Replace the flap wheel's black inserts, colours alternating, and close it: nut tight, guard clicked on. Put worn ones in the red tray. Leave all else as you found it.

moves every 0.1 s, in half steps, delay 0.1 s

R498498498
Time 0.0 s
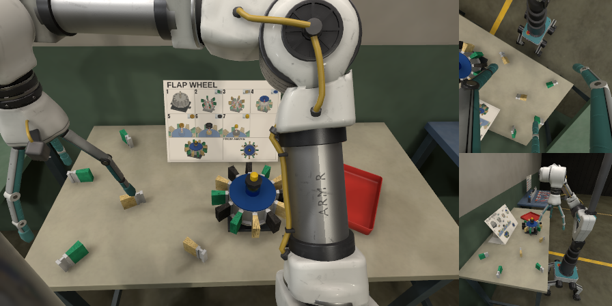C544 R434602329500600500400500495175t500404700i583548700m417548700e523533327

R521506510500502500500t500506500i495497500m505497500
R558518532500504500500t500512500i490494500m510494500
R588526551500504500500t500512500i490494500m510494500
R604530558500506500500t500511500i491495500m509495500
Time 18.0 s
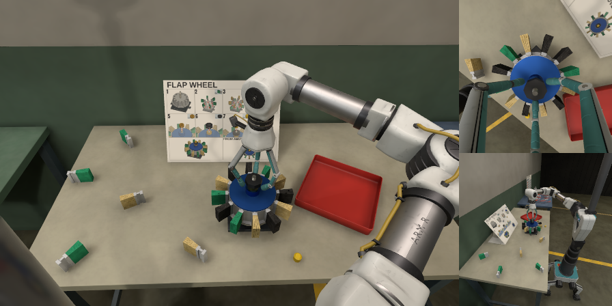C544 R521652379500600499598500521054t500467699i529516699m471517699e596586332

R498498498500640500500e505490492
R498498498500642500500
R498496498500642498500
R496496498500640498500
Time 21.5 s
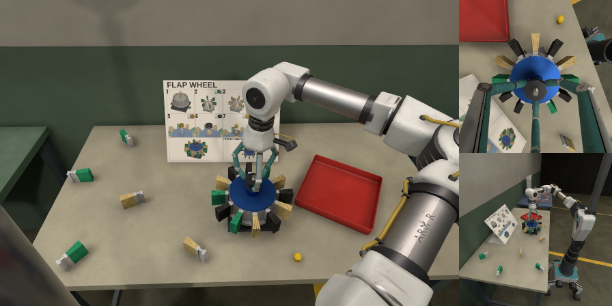C544 R521652379499600500421499438042t500474699i523515699m476514699e595579329

R496496498500358498500
R498496498500358500500
R498496498500358500500e504516502
R498496496502358500500m519488494
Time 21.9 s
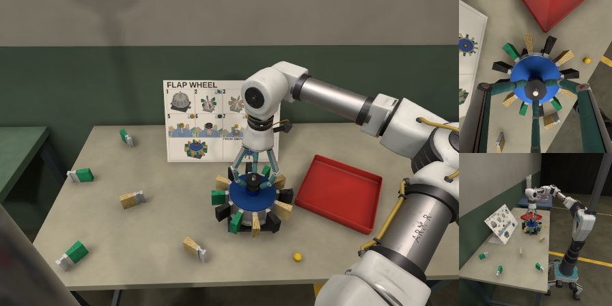C544 R521652379500600499498499400042t500473699i524514699m476514699e595582331

R498496496502358500500t500515496
R498496498500358500500e506516500
R498496498500360500500t500515496m519489494
R498496498500360500500e504512500
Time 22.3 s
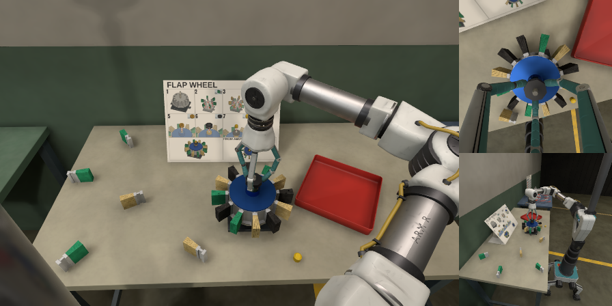C544 R521651379500600500576500436042t500473699i523514699m476514699e596584331

R498496498500358500500
R498496498500358500500
R498496498500358500500e506512498
R498496498500358502500
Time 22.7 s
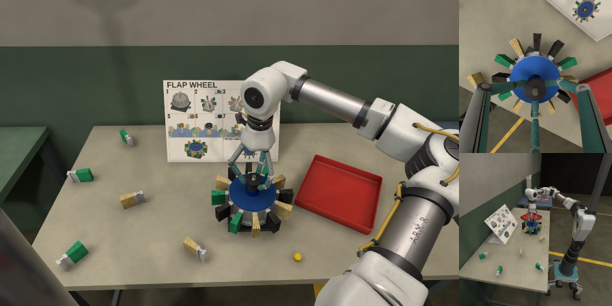C544 R521651379501600500598500518042t500473699i523514699m476514699e596586332

R498496498500358500500
R498496498500358500500t500516496i481486493m520489493e502510500
R498496496500358500500
R498496496500358500500
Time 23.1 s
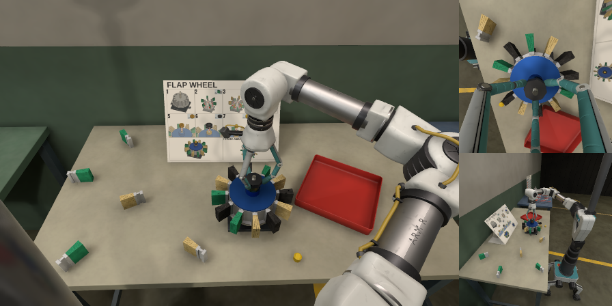C544 R521651379500600500558500582042t500473699i524514699m476514699e596588332

R498496498500358500500
R498496498500358500500e502508502
R498496498500368500500
R498496496500408500500
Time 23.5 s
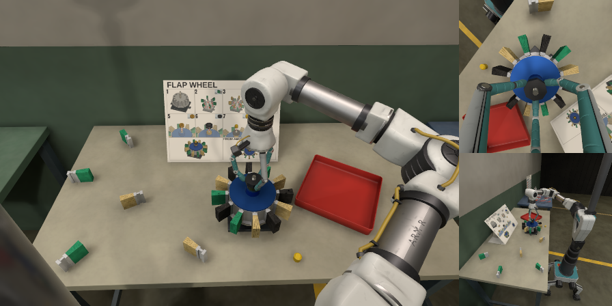C544 R521651379500600500463500593042t500473699i524514699m477514699e596590333

R498496496500454500500
Rm519487494
hold
hold
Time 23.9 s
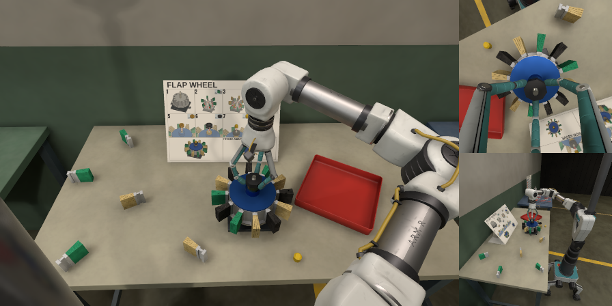C544 R521651379500600500437499578042t500473699i524514699m476514699e596591333

R498496498500504498500t500512497i485489495m515490495
R498496498500514498500t500504499i495496499m505497499
R498496498500554500500t500499500i501500500m499500500
R498496496500598500500t500499500i501501500m499500500
R498498496500628500500t500498500i501501500m498500500e502492498
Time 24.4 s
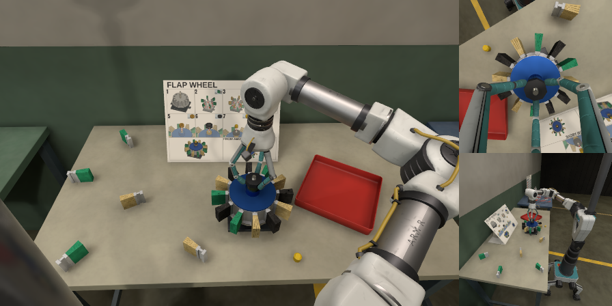C544 R521651379500600500447500585044t500472699i525514699m476515699e596590333

R496498498500638500500t500498500i501502500m498500500
R496498498500640500500t500497500i502502500m497501500
R498498498500642500500e500490494
R498498498500642500500i502501500
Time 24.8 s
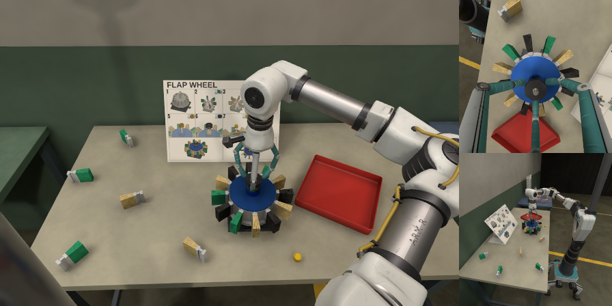C544 R521651379500600500515500599048t500470699i527515699m474515699e596589333

R498496500500642500500t500499500m499501500
R498498498500640500500t500499500e502490494
R498498498500640500500t500498500
R498496498500642500500m499500500
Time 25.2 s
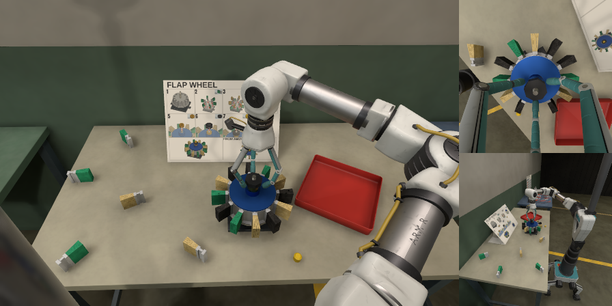C544 R521651379500600499591500541053t500467699i529517699m472517699e596587332

R496498498500642500500
R498498498500642498500e505488492
R498498498500640498500
R498496496500640498500
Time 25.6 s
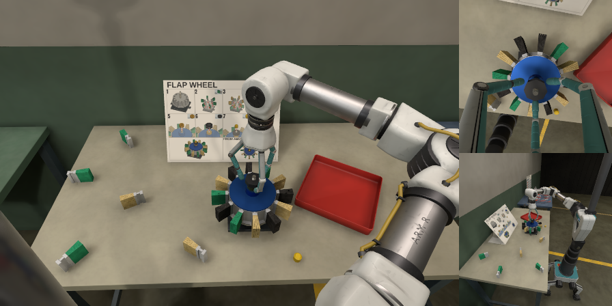C544 R521651379499600499590500455055t500466699i529517699m471517699e596585331

R496496498500640500500e502490494
R498498498500642500500
R498498498500642500500
R498498498500642498500e498486496
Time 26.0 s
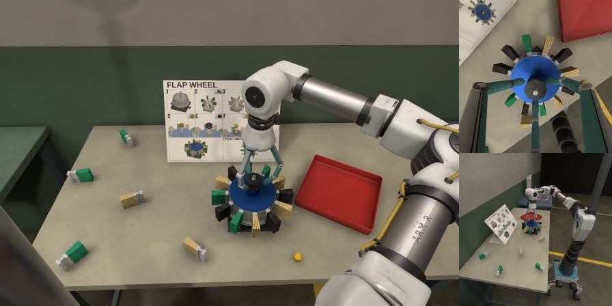C544 R521651379499600500523500403055t500466699i529517699m471517699e596582331

R498498498500640498500
R498496498500640500500
R498498496500642500500e503488492
R498498498500642500500
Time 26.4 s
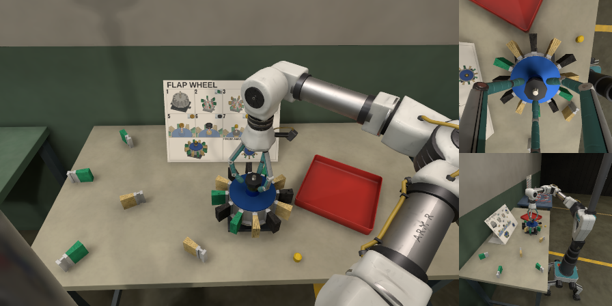C544 R521651379500600500439500421055t500466699i529517699m471517699e595580330

R496496498500642500500
R496496498500640500500e498484494
R498498498500632500500
R498498498500592500500
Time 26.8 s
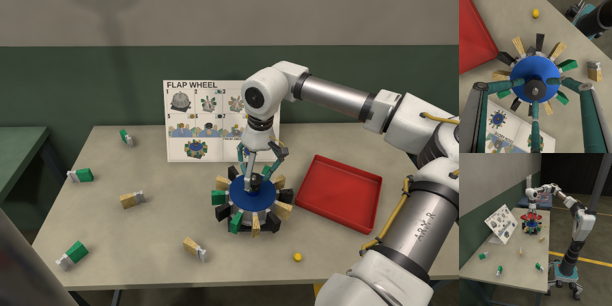C544 R521651379500600500400500497055t500466699i529517699m471517699e595577329

R498498498500546500500
hold
hold
hold
